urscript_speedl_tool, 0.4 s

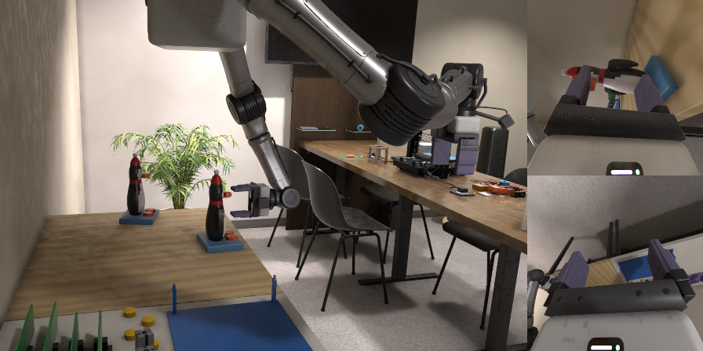R 406 187 1027, 0 100 0, 12 0 -99, 94. L -71 411 1467, -92 0 -39, 0 100 0, 69. Base. Camera 1323, 1 22 98, 100 -4 0

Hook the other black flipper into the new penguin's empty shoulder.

speedl(in_tool([0.000, 0.000, 0.000, 0.00, 0.00, 0.00]), a=5) # right
rq_move(0) # right
speedl(in_tool([0.002, -0.028, -0.056, 0.00, 0.00, 0.00]), a=5) # left
rq_move(67) # left
set_base([0.000, 0.000, 0.000])
